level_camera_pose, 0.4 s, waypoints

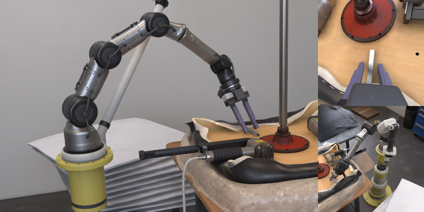R 282 485 1497, 36 87 -33, -91 24 -34, 30. Camera 529, -2 25 97, 100 6 0
R570621624536587467409524466030

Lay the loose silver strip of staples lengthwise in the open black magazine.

R570621624536587467410524465024
